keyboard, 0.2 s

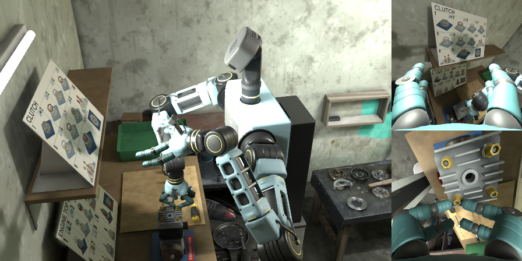R -101 1098 1156, 2 100 9, -98 0 18, 14, tips 19 -15 109, 19 15 109, -19 12 109, -19 -12 108. L -136 666 953, -82 32 47, 41 -24 88, 112, tips 19 66 131, 19 -66 131, -19 -66 131, -19 66 131. Base. Camera 1305, -2 55 83, 100 3 0

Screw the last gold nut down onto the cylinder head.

R> a8 s3 q25 index 0 -1 0
